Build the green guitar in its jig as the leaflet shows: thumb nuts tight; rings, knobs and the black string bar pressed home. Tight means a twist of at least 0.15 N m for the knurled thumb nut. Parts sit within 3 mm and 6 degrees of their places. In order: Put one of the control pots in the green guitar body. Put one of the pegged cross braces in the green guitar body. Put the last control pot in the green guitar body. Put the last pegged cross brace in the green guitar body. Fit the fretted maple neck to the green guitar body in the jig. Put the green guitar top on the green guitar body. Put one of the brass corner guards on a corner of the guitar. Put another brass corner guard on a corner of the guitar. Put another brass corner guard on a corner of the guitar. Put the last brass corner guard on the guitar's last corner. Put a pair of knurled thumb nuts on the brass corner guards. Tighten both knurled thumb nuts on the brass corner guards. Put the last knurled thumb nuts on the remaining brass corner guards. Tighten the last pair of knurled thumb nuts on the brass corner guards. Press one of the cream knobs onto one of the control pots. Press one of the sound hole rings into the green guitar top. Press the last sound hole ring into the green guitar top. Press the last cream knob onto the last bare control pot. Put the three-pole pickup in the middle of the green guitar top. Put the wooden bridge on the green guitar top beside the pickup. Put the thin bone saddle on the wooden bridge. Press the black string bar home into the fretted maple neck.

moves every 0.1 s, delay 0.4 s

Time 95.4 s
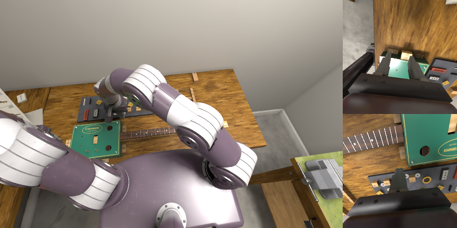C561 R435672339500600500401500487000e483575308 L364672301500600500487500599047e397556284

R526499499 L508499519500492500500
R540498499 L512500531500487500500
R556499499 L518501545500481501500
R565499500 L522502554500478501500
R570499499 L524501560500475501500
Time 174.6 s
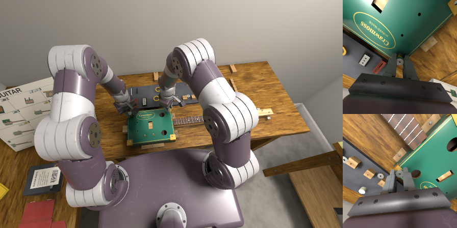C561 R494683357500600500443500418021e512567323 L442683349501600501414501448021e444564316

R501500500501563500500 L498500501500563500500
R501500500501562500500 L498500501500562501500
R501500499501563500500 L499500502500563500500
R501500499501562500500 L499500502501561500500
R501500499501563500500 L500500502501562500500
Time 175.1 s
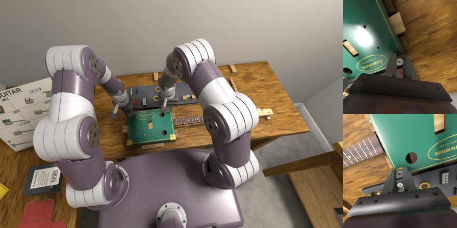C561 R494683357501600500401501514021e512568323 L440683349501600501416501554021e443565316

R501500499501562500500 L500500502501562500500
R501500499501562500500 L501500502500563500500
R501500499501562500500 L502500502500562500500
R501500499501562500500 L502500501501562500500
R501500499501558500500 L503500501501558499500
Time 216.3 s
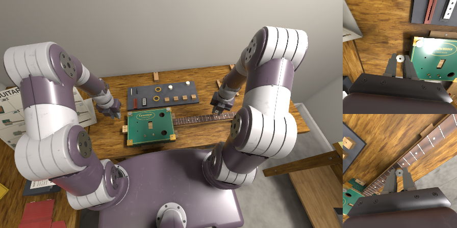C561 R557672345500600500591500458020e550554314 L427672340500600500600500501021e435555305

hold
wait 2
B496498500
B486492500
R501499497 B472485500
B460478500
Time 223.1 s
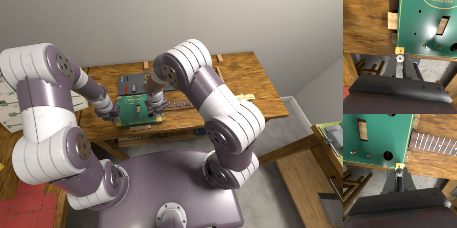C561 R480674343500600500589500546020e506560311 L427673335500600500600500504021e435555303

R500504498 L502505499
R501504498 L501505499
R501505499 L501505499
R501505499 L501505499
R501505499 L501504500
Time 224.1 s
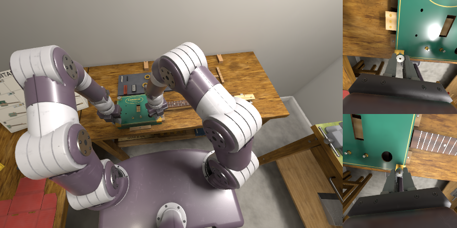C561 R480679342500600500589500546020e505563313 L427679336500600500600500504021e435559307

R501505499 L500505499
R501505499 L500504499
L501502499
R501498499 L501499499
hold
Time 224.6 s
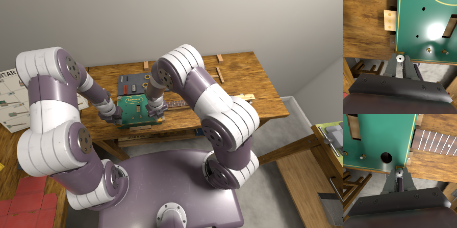C561 R480682342500600500589500546020e504565314 L427682336500600500600500504021e434561308

hold
hold
hold
hold
R500499499500525500500 L500499499500525500500
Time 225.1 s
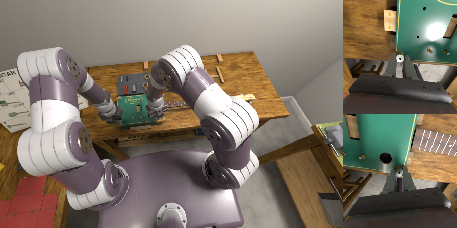C561 R480682342500600500589500546019e504566314 L427682336500600500600500504021e434562309

R500500499500549500500 L499500499500549500500
R499500499500561500500 L499500500500561499500
R499500499500562500500 L499500500500562499500
R499500500500563500500 L499500500500563500500
R499500500500562500500 L500500501500563500500
R500500500500562500500 L500500501500562500500
R500500501500562500500 L501500501500562499500
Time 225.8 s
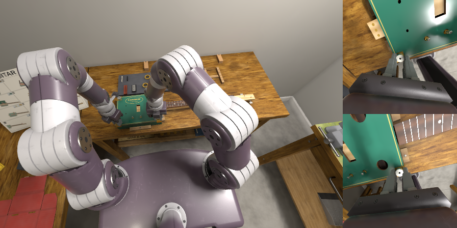C561 R480683342500600500600500492020e503566314 L426683336500600500587500451021e434562309

R500500501500562500500 L501500501500562499500
R501500501501563500500 L502500501500563499500
R501500501501562500500 L502500501501562500500
R501499501500562500500 L502500501501562499500
R502499501500562500500 L503500500500563499500
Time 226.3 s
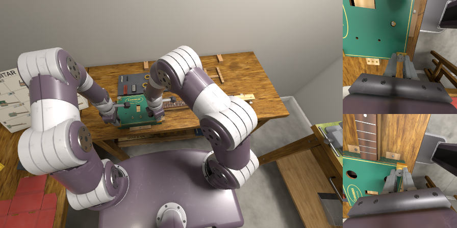C561 R479683343500600500537500407019e503567315 L426683337500600500494500400021e433562309

R502500501500562500500 L503500500500562500500
R502500500501562500500 L503500499500561500500
R502500500501562500500 L503500499500562499500
R502500500500562500500 L503500498500562499500
R502499499500562500500 L503500498500563499500
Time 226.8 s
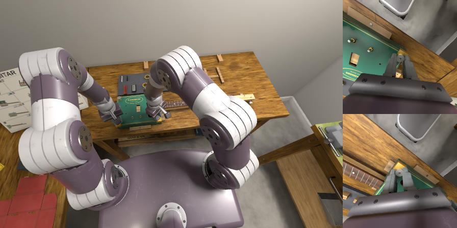C561 R479683344500600500432500427019e503567315 L427683338500600500407500463021e434562310

R502499499501562500500 L503500497500563499500
R502499499501562500500 L502500497500562499500
R502499498501563500500 L502500497500562499500
R502499498501563500500 L501500497500563499500
R501499498501562500500 L501500497500562499500
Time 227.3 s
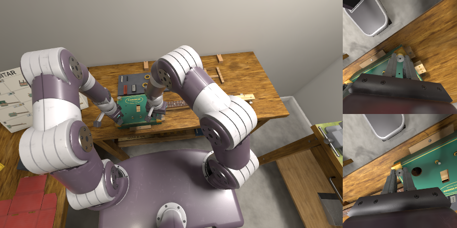C561 R480683344500600500404500528019e503567315 L427683338500600500425500567021e434562310

R501499498501562500500 L500500497501562500500
R501499498501562501500 L500500497501562500500
R500499498501559501500 L500500497500559499500
R500499498501541500500 L500500498500541499500
R500499499500523500510 L500500498500523500510
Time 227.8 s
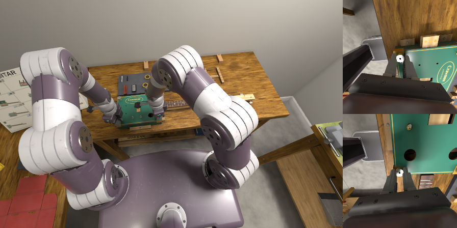C561 R481683343500600500484500599019e504567315 L428683337500600500528500596021e434562310

R501499499500509500500 L501500498500509500509
L501499499
R501500499
R500500499500496500500 L500499500500496500500
R500499499500476500500 L500499500500476500500
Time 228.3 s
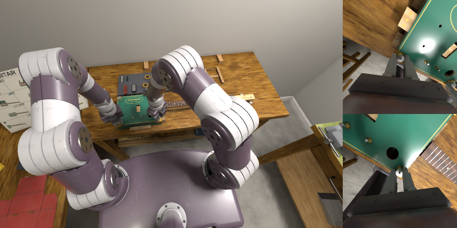C561 R480683343500600500562500578021e504566315 L427683336500600500590500544031e434562309

R500499500500455500500 L500499500500455501500
R500499500500444500500 L500499500500444501500
R500499500500441500500 L501499500500441501500
R500499499500441500500 L501499501500441501500
R500499499499441500500 L501499501500441501500
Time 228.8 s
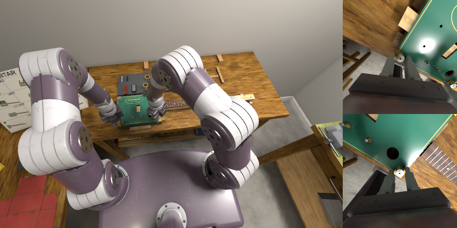C561 R480683343500600500553500585029e504567315 L427683336501600500584500553030e434562309

R500499500499442500500 L500499500500441500500
R500499500500441500500 L500499500500441500500
R501500500500441500500 L500499500500441500500
R501500499499442500500 L501499499500442501500
R501499499499441500500 L501499499499441501500
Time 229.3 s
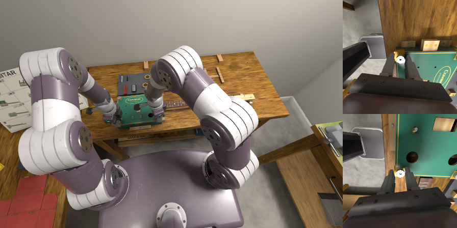C561 R480683343500600500454500589029e503567315 L427683337500600500497500600030e434562310

R501499499500440500500 L501499499499441500500
R501499499500441500500 L501499499500441500500
R501499499500442500500 L501499499500441501500
R501499499500441500500 L501499499500441501500
R501499499500441500500 L501499500500441500500
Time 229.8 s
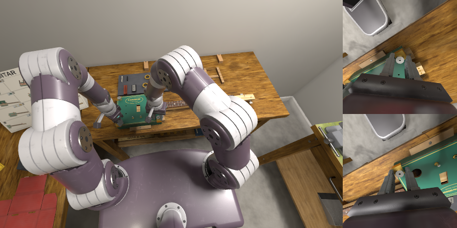C561 R480683343500600500400500504029e503567315 L427683337500600500411500546030e434562310

R501500499499441500500 L501499499500441500500
R501500499500442500500 L500499499500442501500
R501499499500441500500 L500499499500441501500
R501499499500441500500 L501499500500442500500
R500499499500441500500 L501499499500441500500
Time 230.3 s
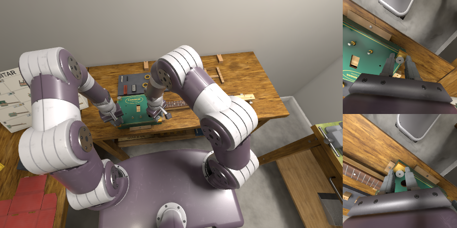C561 R480682343500600500448500415029e503566315 L427683337500600500417500445030e434562310

R500499500500441500500 L501499499500441501500
R501499500500442500500 L501499499500442501500
R501499499500441500500 L501499499500441501500
R501499499500441500500 L501499499500440500500
R501499499500441500500 L501499499500441500500
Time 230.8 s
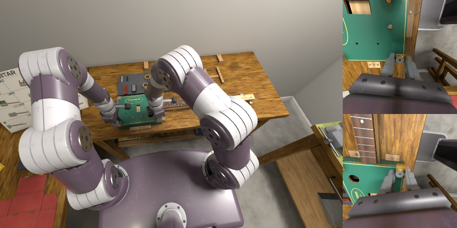C561 R480683343500600500549500413029e503567315 L427683337501600500507500400030e434562310

R501500499500442500500 L501499499500442501500
R501500499500444500470 L501499499500445501470
R501499499500464500500 L501499500500465501500
L501499500500486500500
hold
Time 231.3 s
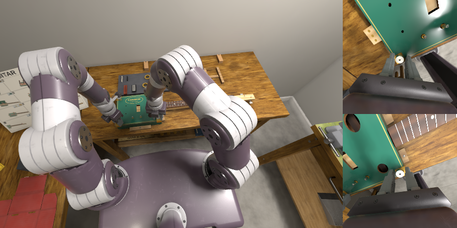C561 R480682343500600500600500499029e503566315 L427683337501600500590499457030e434562310

L501499499
hold
hold
R501499499500525501500 L501499499500525500500
R501499499500549501500 L501499499500550500500
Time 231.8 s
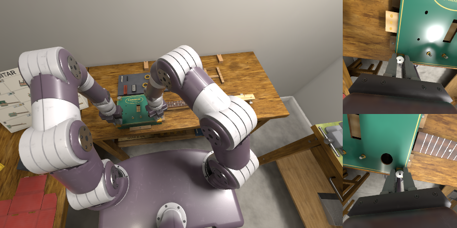C561 R480683343501600500586499550021e503567315 L427683337500600500600500509020e434562310

R501499499500561500500 L501499499500562500500
R501499499500561500500 L501499499501561499500
R500499499500563500500 L501499499500562499500
R500499499500562500500 L501499499500562499500
R500499499500561500500 L501499499500561499500
R500499499500561500500 L501499499500561499500
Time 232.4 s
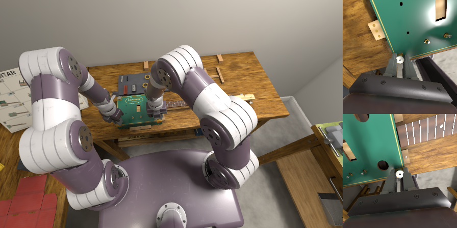C561 R480683343500600500600500497021e503566315 L427683337500600500589500454020e434562310

R500499499500563500500 L501499499500562500500
R500499499500562500500 L501499499500562500500
R500499499501562500500 L501499499500563499500
R500499499501562500500 L501499499500562499500
R500499499500562500500 L501499499500562499500
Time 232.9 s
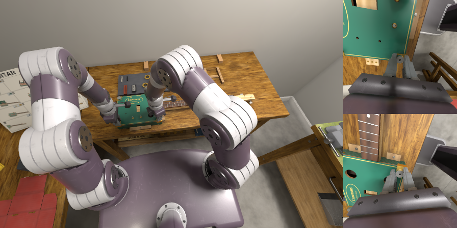C561 R480683343500600500541500409021e503567315 L427683337500600500498500400020e434562310

R500499499500562501500 L501499499500562500500
R500499499501562501500 L501499499500562500500
R500499499501562500500 L501499499500562499500
R501499499500562500500 L501499499500562499500
R501499499500562500500 L501499499501562499500
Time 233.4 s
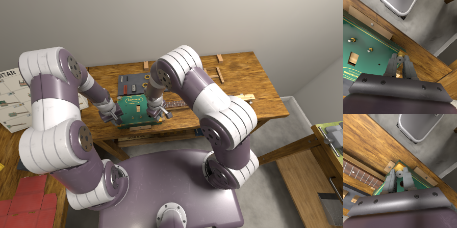C561 R480683343500600500436500424021e503567315 L427683337500600500409500458020e434562310

R501499499500563500500 L501499499501563499500
R500499499501563500500 L501499499500563499500
R500499499501562500500 L501499499500562500500
R501499499501561501500 L501499499500561500500
R501499499500562501500 L501499499500563500500
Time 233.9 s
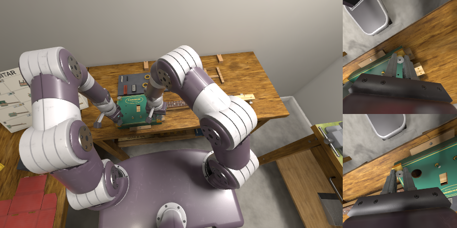C561 R480683343500600500403500524021e503567315 L427683337500600500422500563020e434562310

R501499499500562500500 L501499499500563499500
R501499499500562500500 L501499499500561499500
R501499499501559500500 L501499499501558499500
R501499499501544500500 L501499499501544499500
R501499499500526500510 L501499499501527500510
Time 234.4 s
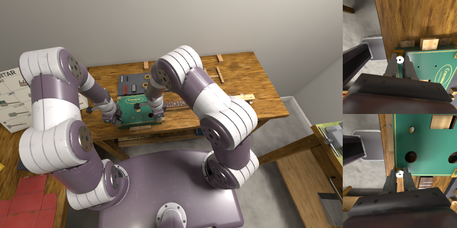C561 R480683343500600500479500598021e503567315 L427683337500600500523500597020e434562310

R500499499500511500508 L501499499500512500500
L501499499500504500500
hold
R501499500500496500500 L500499499500496500500
R501499499500477500500 L501499499500476500500
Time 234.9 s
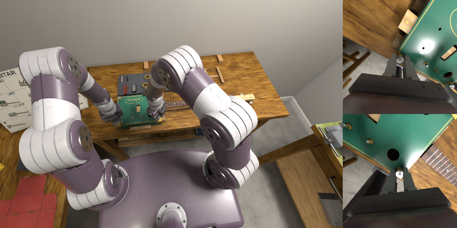C561 R480683343500600500561500579022e503567315 L427683337500600500589500545030e434562310

R501499499500455500500 L501499500500455500500
R501499499500443500500 L501499499500443501500
R501499499500441500500 L500499499500441501500
R501500499500441500500 L501499499500442501500
R501500499500441500500 L501499499500441500500
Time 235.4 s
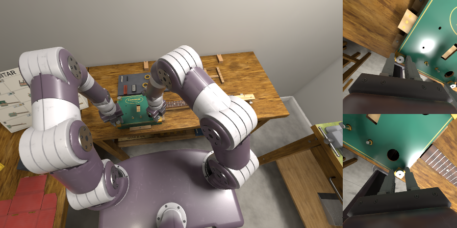C561 R480683343500600500554500584029e503567315 L427683337500600500585500553030e434562310

R501499499500442500500 L501499499500441500500
R501499499499441500500 L501499499500441500500
R501499500499441500500 L501499499499442501500
R501499500500441500500 L501499499499442501500
R501499499500441500500 L501500500500441501500
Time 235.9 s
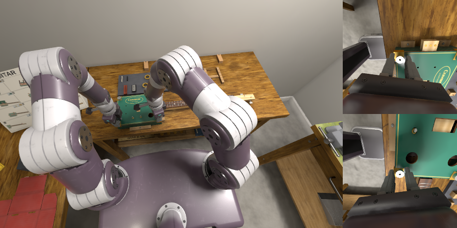C561 R480683343500600500454500589029e503567315 L427683337500600500497500600030e434562310

R501499499500441500500 L501499499500440500500
R501499499499441500500 L501499499500441500500
R501499499499441500500 L500499499500441500500
R501500499500442500500 L501499499500442501500
R501500499500442500500 L501499499500442501500
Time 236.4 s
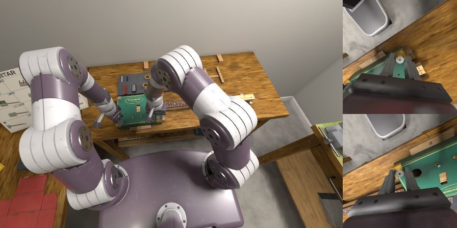C561 R480683343500600500400500503029e503567315 L427683337500600500412500547030e434562310

R500499499500442500500 L501499499500442500500
R500499499500441500500 L501499499500441500500
R501499499500441500500 L501499499500441500500
R501499499500442500500 L501499499500442500500
R501499500500442500500 L501499499500441501500
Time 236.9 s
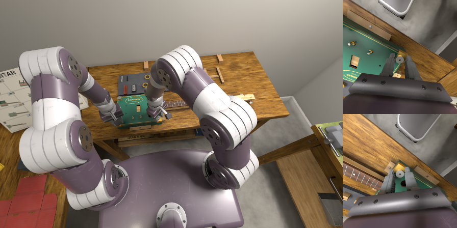C561 R480683343500600500449500414029e503567315 L427683337500600500416500445030e434562310

R501499500500440500500 L501499499500440501500
R501499499500440500500 L501499500500441500500
R501499499500442500500 L501499500500442500500
R501499499500441500500 L500499499500441501500
R501500499500441500500 L500499499500441501500
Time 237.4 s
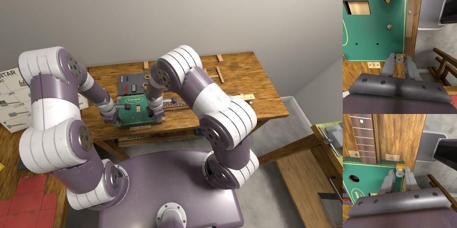C561 R480683343500600500549500413029e503567315 L427683337500600500506500400030e434562310

R501500499500441500500 L501499499500441500500
R501499499499444500471 L501499499500444500470
R500499499499465500500 L501499499500465501500
R500499500500487501500 L501499499500487501500
L501499499500498500500
